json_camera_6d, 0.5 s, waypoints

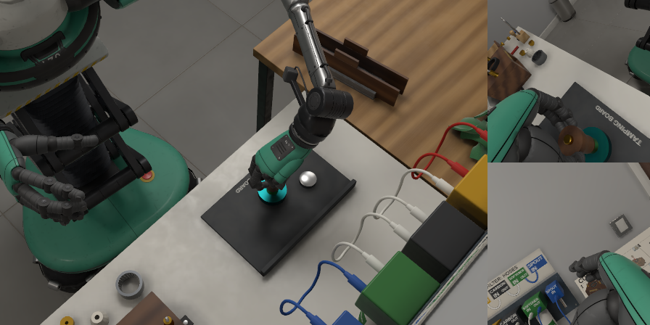R -218 8 811, 99 6 10, 3 67 -74, 96, tips 15 -12 123, 21 106 124, 4 106 125, -13 107 122, -28 104 102. L 59 23 1168, 7 45 89, 88 -44 16, 30, tips 15 -25 124, 23 -70 125, 5 -70 124, -10 -43 56, -22 -41 51. Base. Camera 1128, 0 -48 -88
{"right": {"position": [-0.218, 0.008, 0.811], "rotation": [0.111, -0.742, -0.661, 0.035, 0.668, -0.744], "gripper": 0.096, "thumb": [0.015, -0.012, 0.123], "index": [0.021, 0.106, 0.124], "middle": [0.004, 0.106, 0.125], "ring": [-0.013, 0.107, 0.122], "little": [-0.028, 0.104, 0.102]}, "left": {"position": [0.059, 0.023, 1.168], "rotation": [-0.466, -0.774, 0.429, 0.882, -0.444, 0.157], "gripper": 0.030, "thumb": [0.015, -0.025, 0.124], "index": [0.023, -0.070, 0.125], "middle": [0.005, -0.070, 0.124], "ring": [-0.010, -0.043, 0.056], "little": [-0.022, -0.041, 0.051]}, "base": [0.000, 0.000, 0.000]}

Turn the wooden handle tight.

{"right": {"position": [-0.217, 0.009, 0.812], "rotation": [0.111, -0.742, -0.662, 0.036, 0.668, -0.743], "gripper": 0.096, "thumb": [0.015, -0.012, 0.123], "index": [0.021, 0.106, 0.124], "middle": [0.004, 0.106, 0.125], "ring": [-0.013, 0.107, 0.122], "little": [-0.028, 0.104, 0.102]}, "left": {"position": [0.059, 0.027, 1.173], "rotation": [0.604, -0.701, 0.380, 0.795, 0.491, -0.356], "gripper": 0.015, "thumb": [0.016, -0.052, 0.115], "index": [0.022, -0.057, 0.122], "middle": [0.005, -0.059, 0.120], "ring": [-0.010, -0.043, 0.056], "little": [-0.021, -0.041, 0.051]}, "base": [0.000, 0.000, 0.000]}
